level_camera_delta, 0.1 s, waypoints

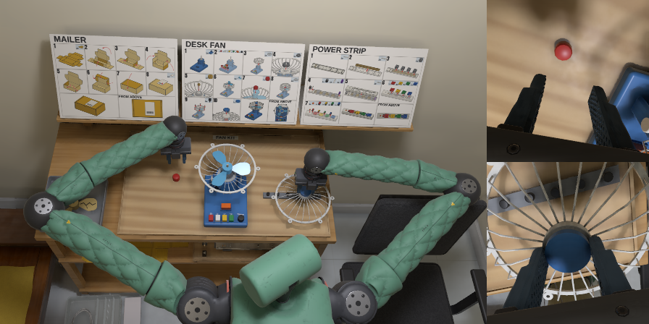R 353 1615 898, 0 100 0, 100 0 0, 43. L -140 1610 1005, 0 100 0, 100 0 9, 44. Camera 1762, 6 85 53, 100 -7 0

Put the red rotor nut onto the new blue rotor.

R500499500500501500490 L494552501501493500500
